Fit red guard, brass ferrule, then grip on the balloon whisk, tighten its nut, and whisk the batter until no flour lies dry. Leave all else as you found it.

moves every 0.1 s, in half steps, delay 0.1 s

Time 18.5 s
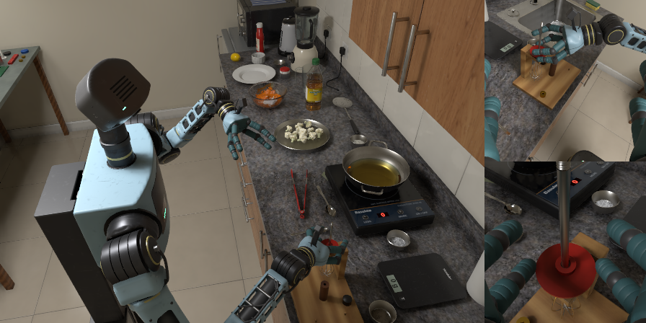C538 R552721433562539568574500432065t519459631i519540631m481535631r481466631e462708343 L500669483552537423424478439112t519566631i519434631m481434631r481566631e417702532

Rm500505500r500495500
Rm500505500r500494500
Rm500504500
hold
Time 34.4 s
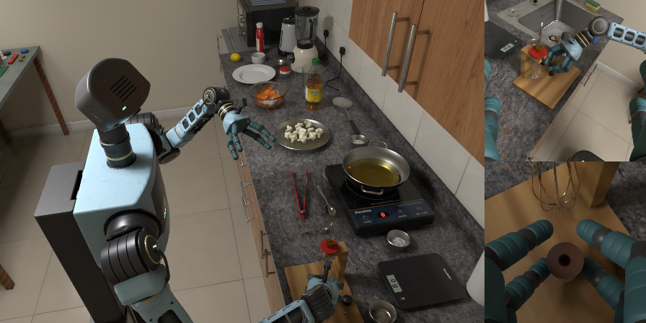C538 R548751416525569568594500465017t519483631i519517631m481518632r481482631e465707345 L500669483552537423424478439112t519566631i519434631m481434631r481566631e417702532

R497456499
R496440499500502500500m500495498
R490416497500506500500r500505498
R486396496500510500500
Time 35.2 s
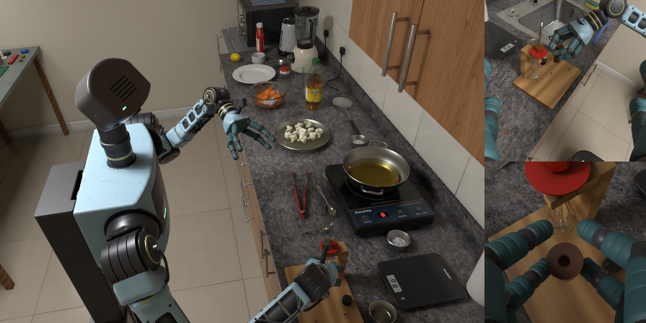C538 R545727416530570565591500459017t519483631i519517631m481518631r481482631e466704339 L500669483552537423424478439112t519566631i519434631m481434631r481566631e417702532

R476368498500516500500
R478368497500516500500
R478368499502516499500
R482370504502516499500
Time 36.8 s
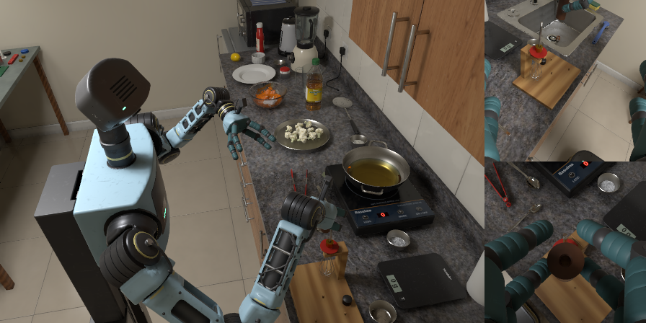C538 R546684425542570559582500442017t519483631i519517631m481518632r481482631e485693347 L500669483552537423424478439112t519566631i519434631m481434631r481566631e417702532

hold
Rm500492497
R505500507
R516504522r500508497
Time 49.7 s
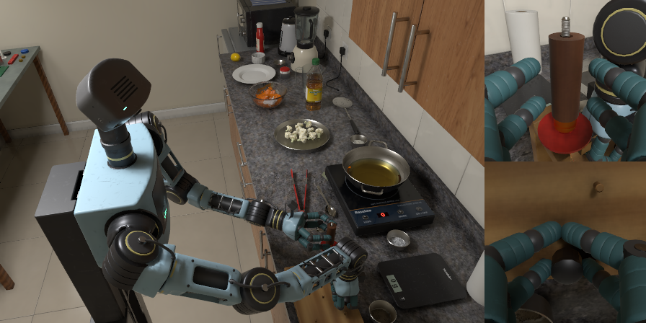C538 R559760409500600500492500600000t519490628i519504625m481520631r481483631e495685371 L550714433590500457457500410032t519523631i519475631m481477632r481525631e434717495

Rt500493503m500497500 Lt500495500i500506500m500506500r500494500
Ri500506502m500495500r500502500 Lt500498500m500502500
Lt500489495i500517493m500519492r500484493
Rm500494499r500502499 Lt500479490i500532483m500532482r500469483
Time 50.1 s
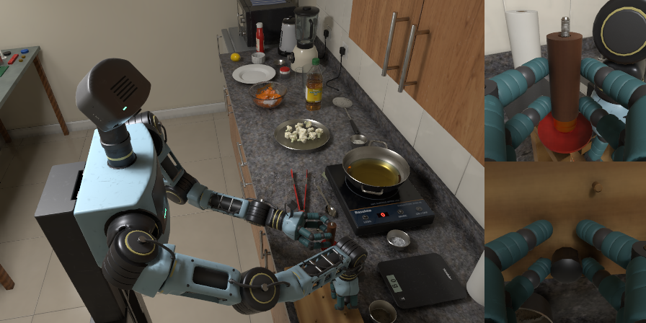C538 R559760409500600500492500600018t519483631i519517631m481520632r481481632e495685371 L550714433590500457457500410019t519517631i519482631m481483631r481518631e434717495

Rr500503499 Lt500478489i500533481m500534480r500467481
Rm500494498 Lt500480490i500531483m500531482r500470483
Rm500494498r500504498
Rm500493498r500505498 Lt500480490m500532482r500469483
Lt500479490i500532482m500533481r500468482
Li500533480m500534480r500467481
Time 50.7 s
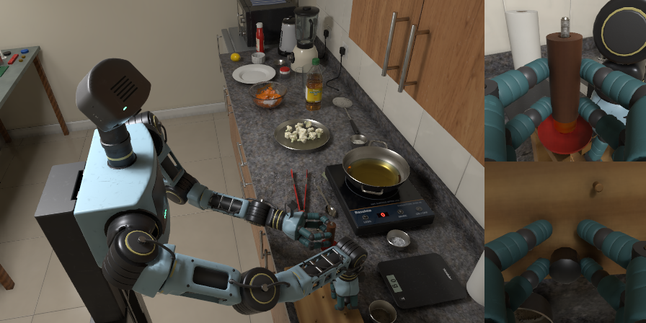C538 R559760409500600500492500600018t519482631i519517631m481519632r481480631e495685371 L550714433590500457457500410016t519516630i519483631m481484631r481517631e434717495

Rm500493498r500506498 Lt500478489
Rr500507498
hold
Rr500508498
Rm500492497
hold
Rr500509498
hold
Rm500491497
Rr500510497
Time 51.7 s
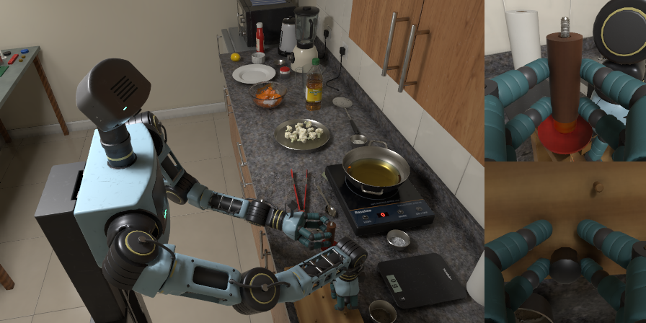C538 R559760409500600500492500600018t519482631i519517631m481519631r481481631e495685371 L550714433590500457457500410016t519516630i519483631m481484631r481517631e434717495

L498500501
R496500501 L499500503
Rm500490497r500511497
hold
hold
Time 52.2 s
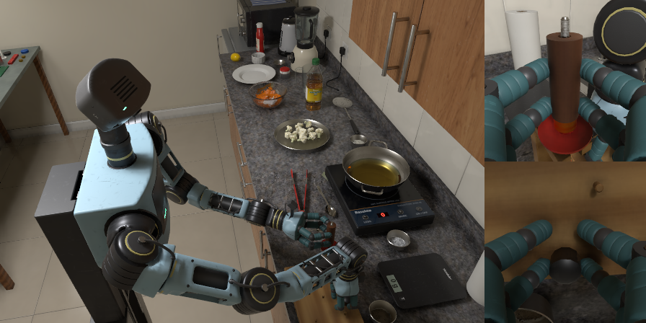C538 R559760409500600500492500600018t519482631i519517631m481519631r481481631e495685371 L550714433590500457457500410016t519516630i519483631m481484631r481517631e434717495

R497486503r500512497
R497472503
R496452501500494500500m500489497
R496434499500486500500r500512496
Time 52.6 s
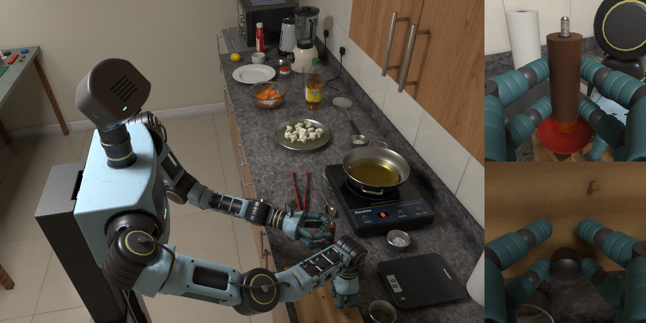C538 R559758410500600500492500600018t519482631i519517631m481519631r481481632e495685371 L551714433590500457457500410016t519516630i519483631m481484631r481517631e434717495

R496410499500474500500e513470466
R497386499500462500500m500488497r500513496
R498370501500442500500
R496364501501422502500m500487496
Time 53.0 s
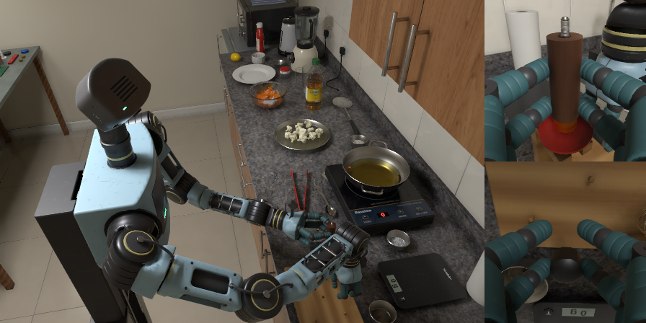C538 R559743409501600500477500597018t519482631i519517631m481519632r481481632e497681364 L551714433590500457457500410016t519516630i519483630m481484631r481517631e434717495

R497364503499400503500
R497368503498386501500r500513495
R497374503498376501500
R497378503498374501500m500486495
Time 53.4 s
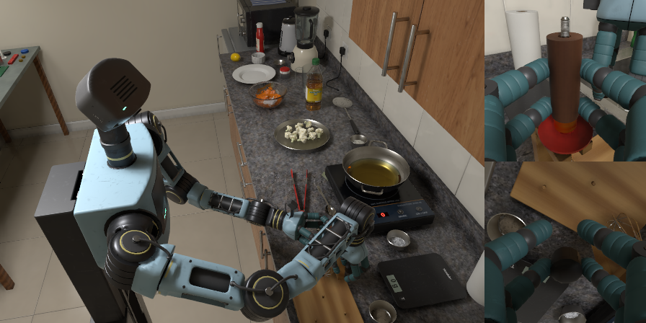C538 R559721410501600500429500571018t519482631i519517631m481519632r481482632e500673360 L551714433590500457457500410016t519516630i519483630m481484631r481517631e434717495

R496382501500372500500
R497386503500374500500r500513495
R495398510500382500500m500485494
R492412520498394501500e511442519
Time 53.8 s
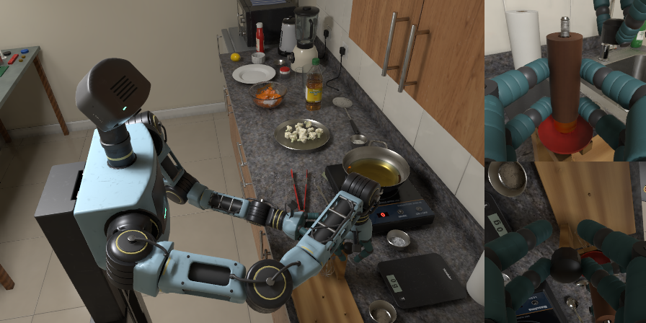C538 R559702410501600501400500507018t519482631i519517631m481519632r481482631e502663360 L550714433590500457457500410016t519516630i519483630m481484631r481517631e434717495

R486434533498414501500e508450523
R483454548498434501500r500514494e507456532 Le507498508
R476476570500454500500r500515494e507470544
R474492588500468500500m500485494
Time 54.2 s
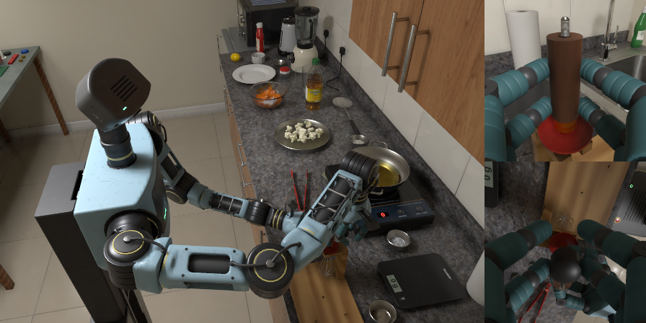C538 R557692416500600500408500460018t519482631i519517631m481518631r481481631e504655363 L550714433590500457457500410016t519516630i519483630m481484631r481517631e434717495

R474502588500478500500
R476504576500486500500r500516494
R483504548
Lt500479490i500534480m500534479r500467480
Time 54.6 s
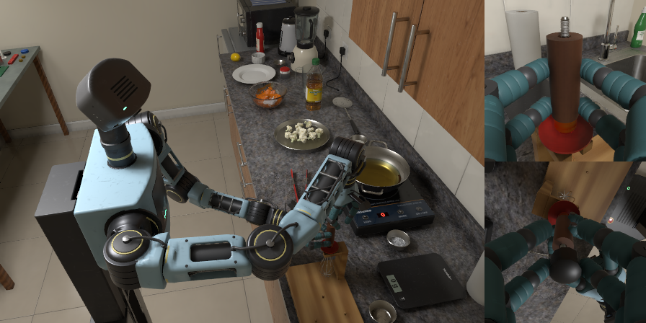C538 R553692430500600499414500448018t519482631i519517631m481518631r481481631e504653373 L550714433590500457457500410016t519516630i519483630m481484631r481517631e435717496

hold
hold
R497500499m500484494r500517494 L498500501
hold
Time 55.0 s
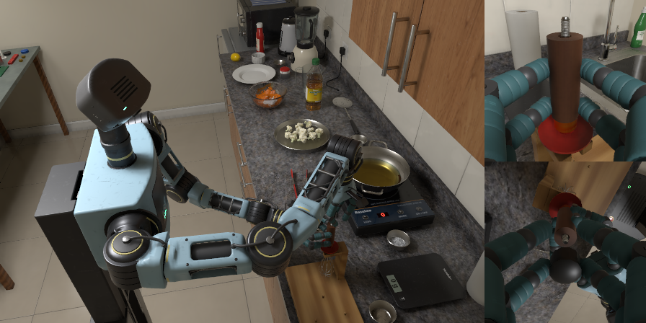C538 R553692431500600500415500448018t519482631i519517631m481518631r481481631e504653374 L550714433590500457457500410016t519516630i519483631m481484631r481516630e435717496

R499506496
R502516489
R505524485r500518494
R504526488
R501524496502500499500
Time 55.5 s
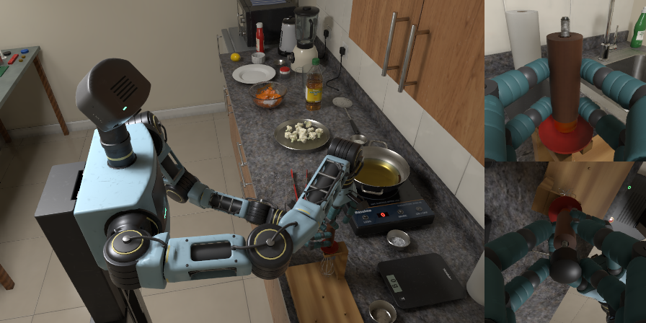C538 R553694430500600500414500448018t519482631i519517631m481518631r481481631e504654373 L550714433590500457457500410016t519516630i519483631m481484631r481517630e435717496

R497524499r500518493
R498518501m500483494
Rr500519493
hold
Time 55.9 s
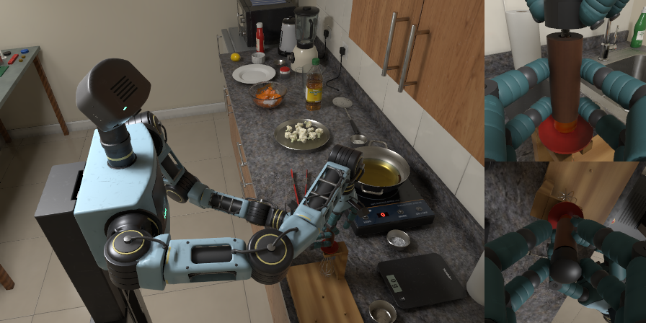C538 R554698429500600500415500448018t519482631i519517631m481518631r481481631e504656372 L550714433590500457457500410016t519516630i519483630m481484631r481516630e435717496

hold
R493500498500530500500
R488500496500566500500m500482493
R482500496500606500500r500519492
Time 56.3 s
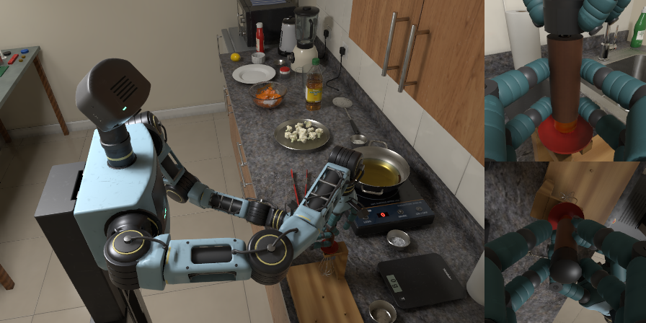C538 R554698429500600501413500451018t519482631i519517631m481519631r481482631e504657372 L550714433590500457457500410016t519516630i519483630m481484631r481517630e435717496

R476502498500632500500
R473500501500646500500e499514490
R473500507501652502500e498510494 L498500501500500500500
R476500511501654502500r500520492
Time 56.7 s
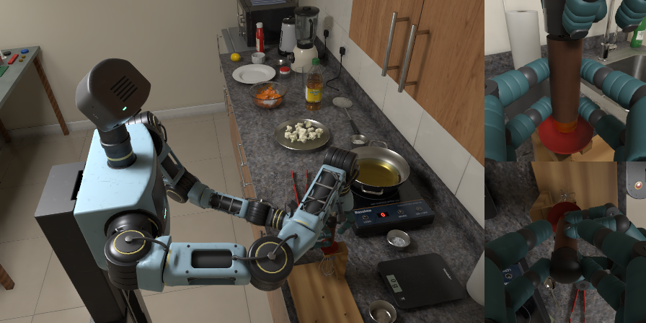C538 R551699429501600500401501515018t519482631i519517631m481518631r481482631e504659369 L550714433590500457457500410016t519516630i519483630m481484631r481517630e435717496

R478500516501656502500m500481493
R484500521500656500500
R487500524500656500500
R492500526500656500500
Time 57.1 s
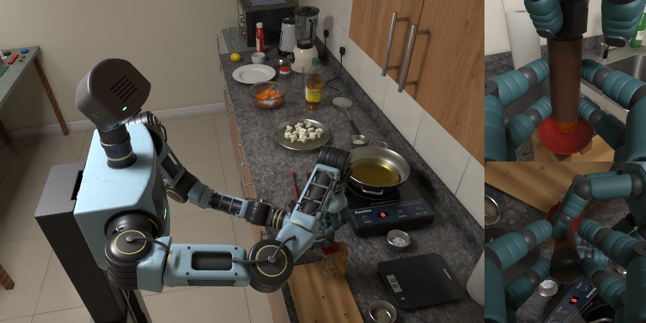C538 R547699431501600500448500585018t519482631i519517631m481518631r481482631e504661370 L550714433590500457457500410016t519516630i519483630m481484631r481517630e435717496

R498500524500656500500m500481492
R504500524502656499500
R508500523502656499500
R511500519502656499500m500480492e497500535
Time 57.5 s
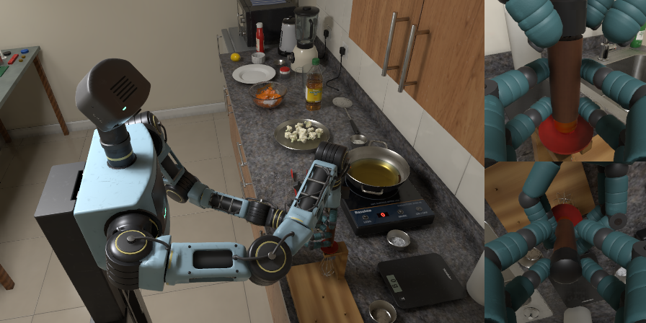C538 R547699434501600499533501594018t519482631i519517631m481518631r481482631e503663375 L550714433590500457457500410016t519516630i519483630m481484631r481517630e435717496

R516500516502654499500e499492534
R521500512500654500500r500521491
R522500507500656500500
R522500501500656500500
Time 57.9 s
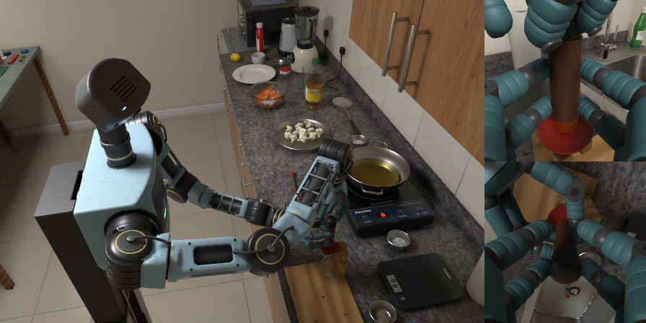C538 R550699437500600499594501535018t519482631i519517631m481518631r481482631e502663381 L550714433590500457457500410016t519516630i519483631m481484631r481517630e435717496

R521502495501656497500
R519500489501654497500
R516500486499654498500
R513500483500656500500m500479491
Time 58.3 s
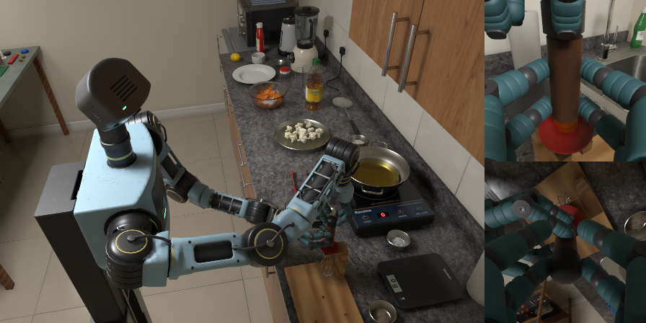C538 R554699437499600500587500450018t519482631i519517631m481518631r481482631e502663385 L550714433590500457457500410016t519516630i519483631m481484630r481517630e435716496

R510502480500654500500e499508496
R505502479500638500500
R502500480499616498500
R500500487499578498500r500522491
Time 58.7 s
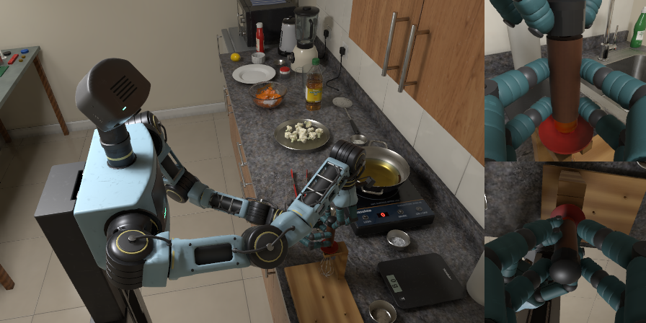C538 R556699434499600500519500402018t519482631i519517631m481518631r481482631e501664385 L550714433590500457457500410016t519516630i519483631m481484630r481517630e435717496

hold
Rm500479491
R497500499500504500500t500494500i500507500m500485493r500516492
Rt500491500i500509500m500489494r500512493
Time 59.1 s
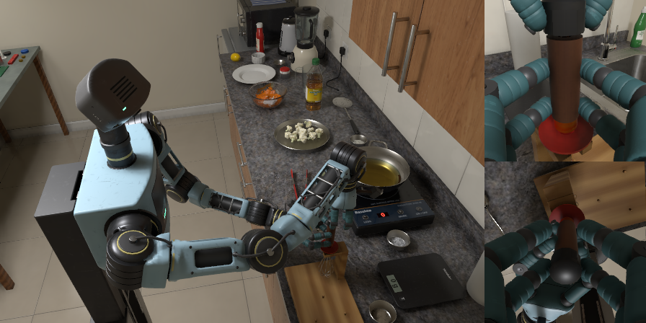C538 R556699432500600500485500401018t519482631i519517631m481518631r481482631e501666384 L550714433590500457457500410016t519516630i519483631m481484630r481517630e435717496

Ri500508500m500490494r500510493
Rm500491495r500509495
Rm500492496r500508496
Rm500494497r500506497
